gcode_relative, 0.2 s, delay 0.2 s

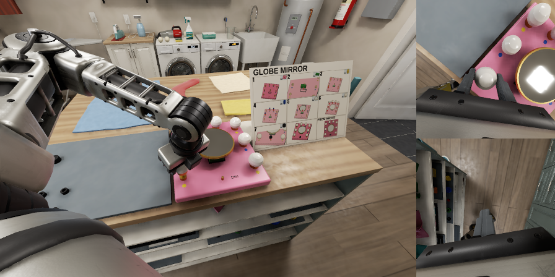R 271 -401 1012, 15 -9 -98, -50 -87 0, 0. L 318 235 995, 12 32 -94, 94 -34 0, 45. Base. Head 28 43. Camera 113 39 1351, 65 34 -68, 47 -88 0

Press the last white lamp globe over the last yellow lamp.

T2 G91 G1 X0.1 Y-0.2 Z-7.8 A0.0 B0.0 C0.0 S35.5
